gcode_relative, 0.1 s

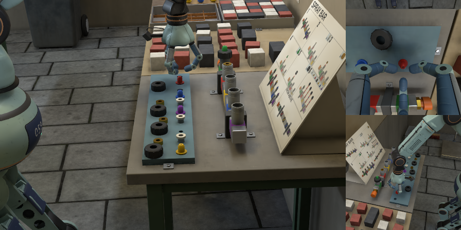R 461 208 53, 0 1 -100, 51 86 1, 28, tips 0 -22 132, 19 11 132, -19 11 132. Base. Camera 447 -1407 647, -1 91 -41, 100 -1 -4

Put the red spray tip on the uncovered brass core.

G91 G1 X0.0 Y0.0 Z-6.4 A0.0 B0.0 C0.0 S22.7
